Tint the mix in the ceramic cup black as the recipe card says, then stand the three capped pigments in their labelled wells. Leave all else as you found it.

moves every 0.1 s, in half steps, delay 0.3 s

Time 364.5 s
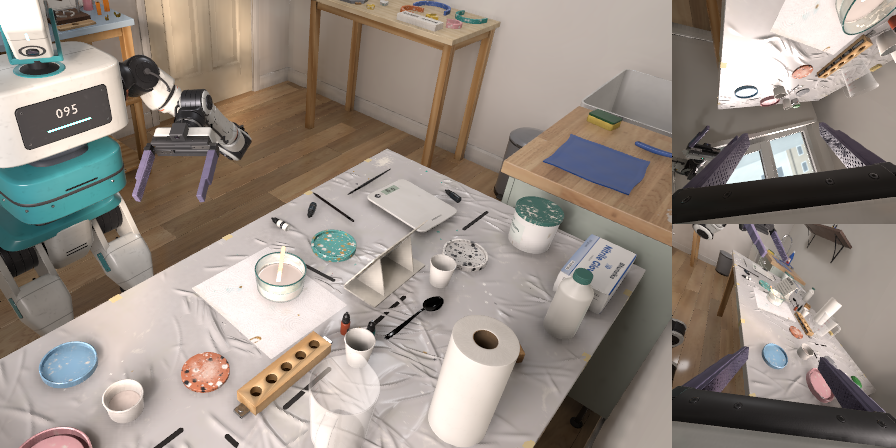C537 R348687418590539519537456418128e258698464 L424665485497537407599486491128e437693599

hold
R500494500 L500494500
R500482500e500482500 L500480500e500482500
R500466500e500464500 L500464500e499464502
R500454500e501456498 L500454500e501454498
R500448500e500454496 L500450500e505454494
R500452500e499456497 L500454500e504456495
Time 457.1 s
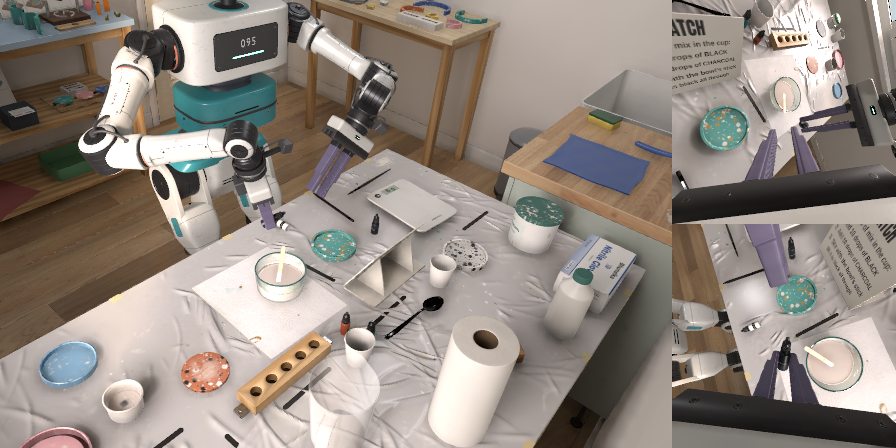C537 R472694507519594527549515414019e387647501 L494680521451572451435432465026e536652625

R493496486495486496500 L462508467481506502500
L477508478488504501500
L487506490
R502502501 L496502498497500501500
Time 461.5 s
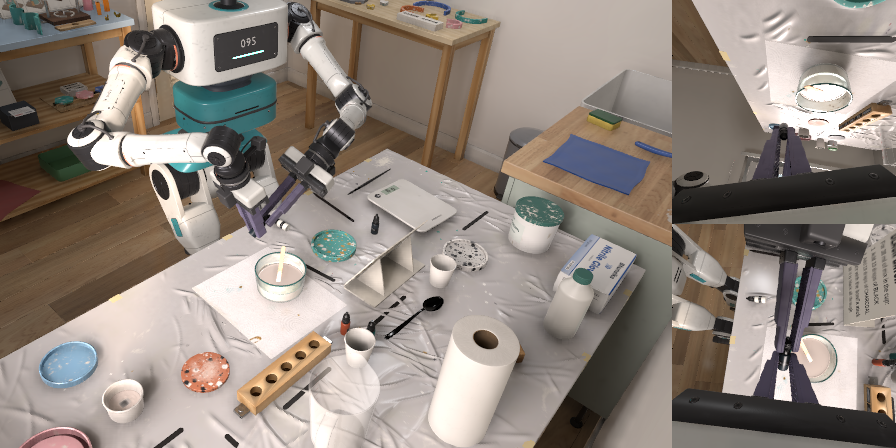C537 R468692498520594527573504431019e384646501 L471688501442557442581542460014e521662614

L500500500562440562500
L500500500562438562500
L500500500562438562500
L500500500562440562500
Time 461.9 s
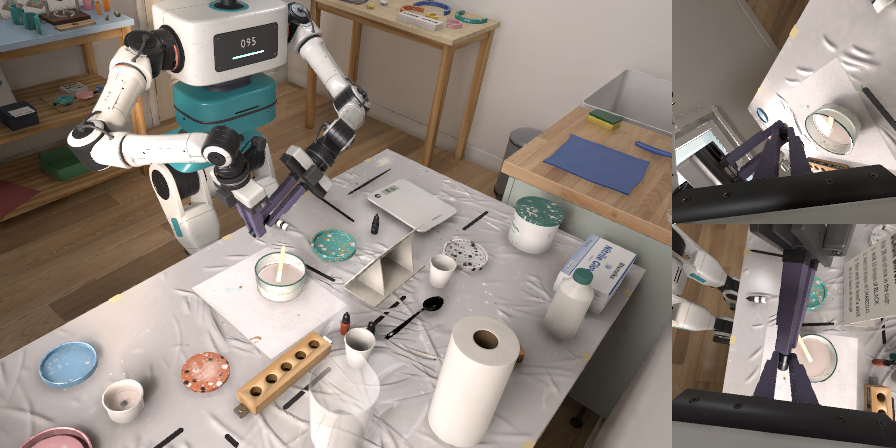C537 R468692498520594527573504431019e384646501 L471688501441557442554581524014e519664613

L500500500561440564500
L500500500563440564500
L498500499564440563500e488508497
L498500499562440562500
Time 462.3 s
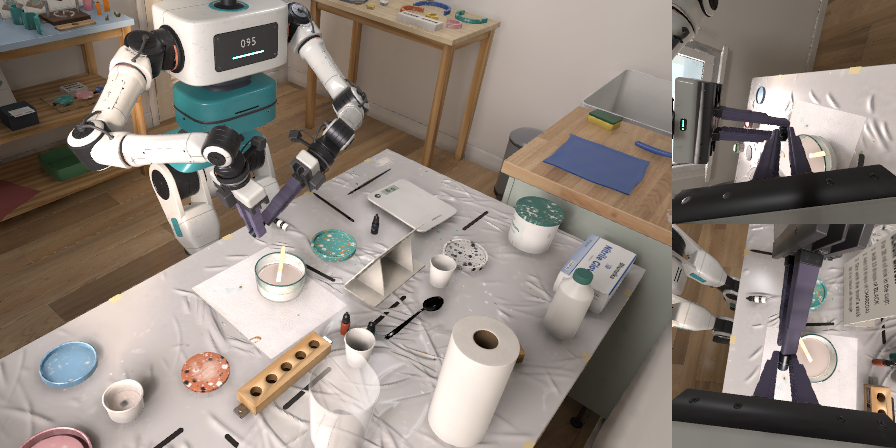C537 R468692498520594527573504431019e384646501 L471688501442557442493568573014e519665614

L498500499562440562500
L500500500562440562500
L500500500557444557500
L500500500536466537500
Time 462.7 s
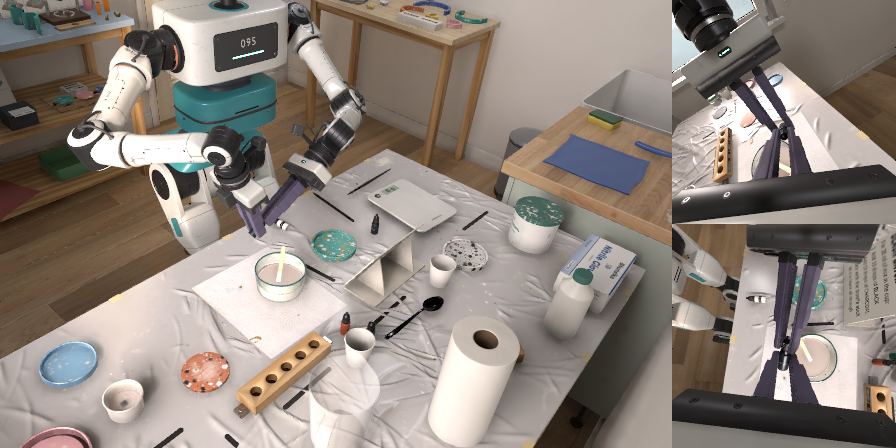C537 R468692498520594527573504431019e384646501 L471688501442557442436512576014e517666613

hold
L498500499501498503500
hold
hold
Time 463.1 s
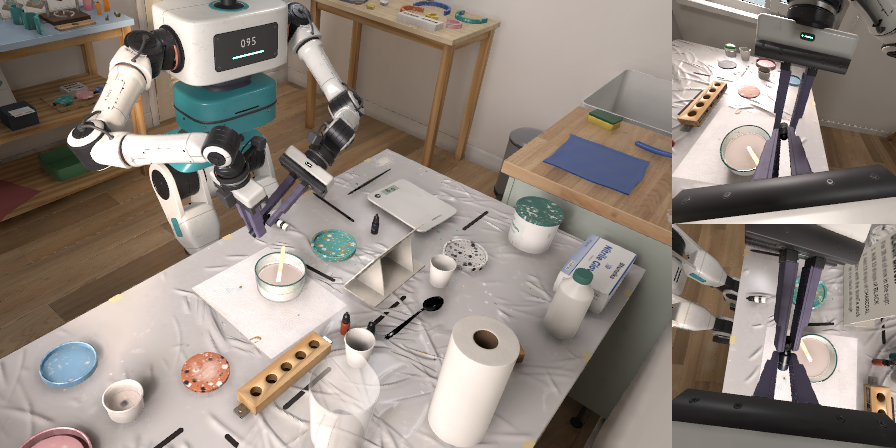C537 R468692498520594527573504431019e384646501 L471688501441557442419465548014e516667613

L500500500500500500514
L500500500500500500509
hold
hold
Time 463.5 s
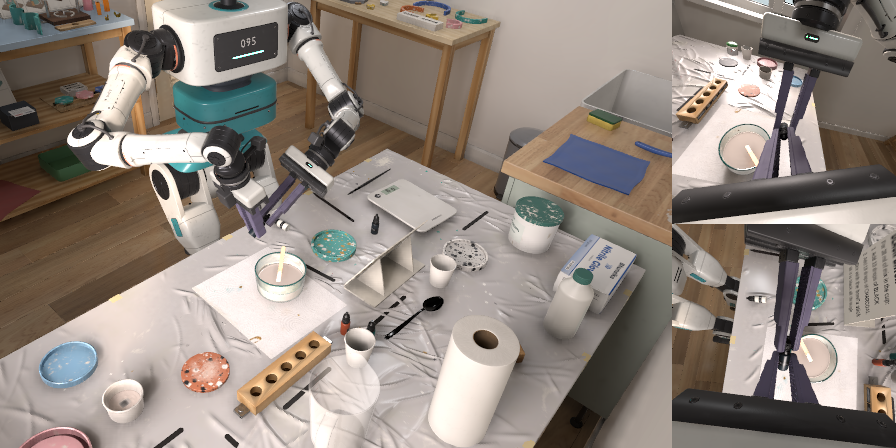C537 R468692498520594527573504431019e384646501 L471688501441556442419465547014e516667613

hold
hold
L500500500495504496500
L500500500475526473500
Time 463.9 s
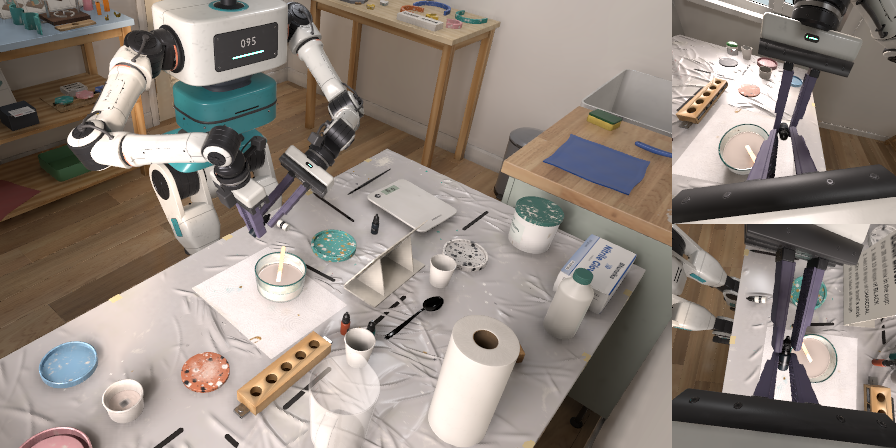C537 R468692498520594527573504431019e384646501 L471688501441556442419465547023e516667613

L500500500450548450500
L501500498439558441500
L501500498436560437500
L500500500436560437500
